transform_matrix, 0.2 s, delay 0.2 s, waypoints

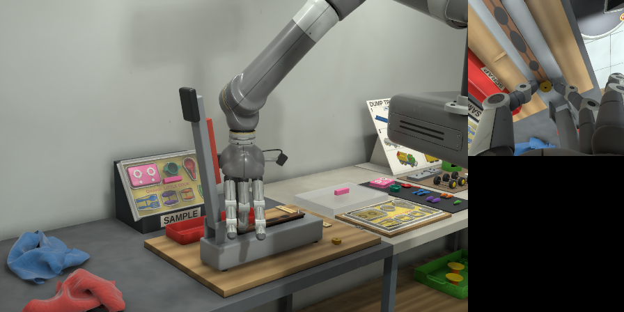R 464 332 115, 0 0 -100, -98 21 0, 30, tips 0 -28 175, 30 118 163, 0 26 178, -30 124 157. Camera -691 689 543, 93 -27 -23, -28 -96 1
matrix: -0.209 -0.978 0.003 0.464 -0.978 0.209 -0.001 0.332 0.000 -0.003 -1.000 0.115; gripper: 0.030; thumb: 0.000 -0.028 0.175; index: 0.030 0.118 0.163; middle: 0.000 0.026 0.178; ring: -0.030 0.124 0.157

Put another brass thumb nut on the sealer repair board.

matrix: -0.207 -0.978 0.003 0.464 -0.978 0.207 0.000 0.331 0.000 -0.003 -1.000 0.115; thumb: 0.000 -0.027 0.175; index: 0.030 0.123 0.159; middle: 0.000 0.025 0.178; ring: -0.030 0.124 0.158
